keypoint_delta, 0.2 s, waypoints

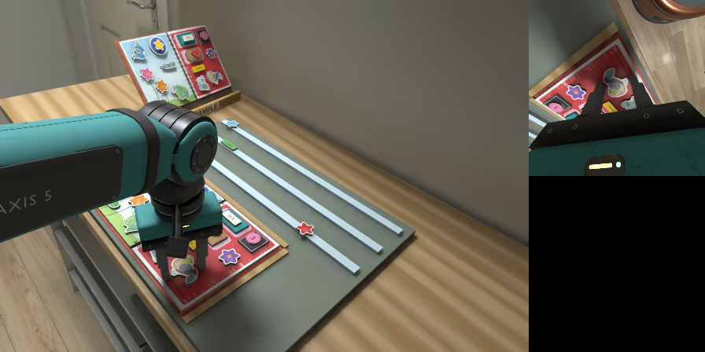R -88 450 371, 0 100 1, -92 0 -40, 45. Camera 492, 5 59 81, 100 -9 0

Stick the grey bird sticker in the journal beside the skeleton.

R501489502504498508504503508
